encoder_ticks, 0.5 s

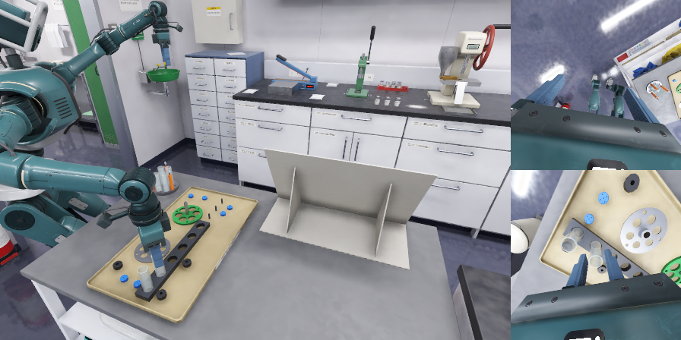R joints 98 89 -110 72 -86 78 -24, 346 -647 74, 0 0 -100, -10 99 0, 31. L joints 118 30 -89 60 -75 115 -146, 530 233 405, 0 0 -100, 0 -100 0, 110. Torso joints 373. Base. Camera 388 -1202 592, 33 81 -49, 92 -38 -2
3159,3066,792,2870,1070,2934,1780,31,3396,2387,1033,2728,1193,3357,382,110,373,0,0,2048

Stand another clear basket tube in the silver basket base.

3163,3068,798,2872,1066,2943,1781,17,3396,2387,1034,2729,1193,3357,382,110,373,0,0,2048
